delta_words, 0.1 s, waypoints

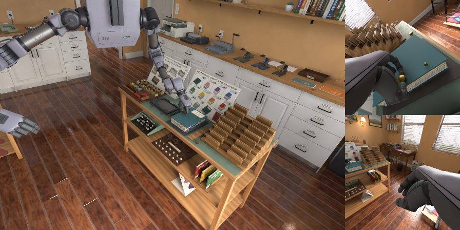R -528 560 649, 33 85 41, 90 -15 -41, 14, tips 15 32 125, 22 62 125, 5 61 126, -11 40 66, -27 37 60. L 150 816 1234, 1 100 1, -68 0 73, 7, tips 15 -31 108, 22 -61 108, 5 -45 63, -12 -43 56, -28 -40 51. Base. Camera 867, 5 56 82, 100 -8 0

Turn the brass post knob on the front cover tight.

R right 0 tipright 1 open 1t500500500i500500500r500500499l500500500 L right 2 cw 33 close 7t503480490i499517490m500500500r500500500l500501500 B500500500
